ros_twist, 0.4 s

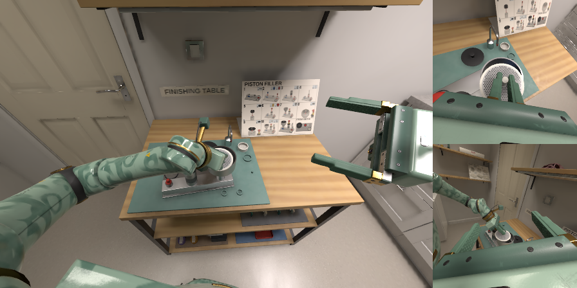R 377 -134 445, 30 95 -7, 89 -25 39, 110. L 472 79 223, 68 -26 -68, -35 -94 0, 13. Base. Camera 129 16 626, 69 14 -71, 20 -98 0

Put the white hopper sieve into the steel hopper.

right_twist: {linear: {x: 0.000, y: 0.000, z: 0.000}, angular: {x: 0.00, y: 0.00, z: 0.00}}
right_gripper: {position: 0.110}
left_twist: {linear: {x: 0.034, y: -0.011, z: 0.002}, angular: {x: 0.04, y: 0.09, z: 0.00}}
left_gripper: {position: 0.000}
cmd_vel: {linear: {x: 0.000, y: 0.000}, angular: {z: 0.000}}
